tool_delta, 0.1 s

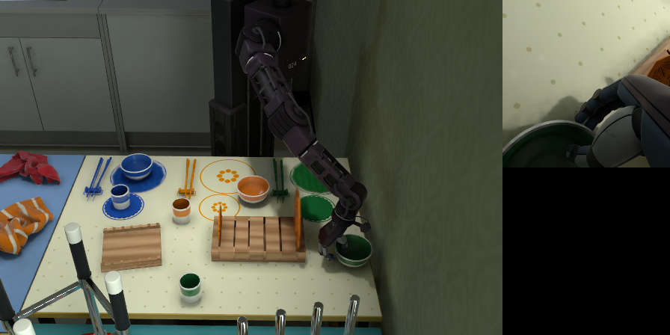R 251 1138 1086, 34 94 8, -91 35 -21, 22, tips 13 22 104, 20 57 105, 5 57 105, -9 34 56, -18 32 50. Base. Camera 1177, 0 61 79, 100 -1 0

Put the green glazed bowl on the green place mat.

R500499500500499499492t500504500i500495500m500496500r500500500l500501499 B500500500
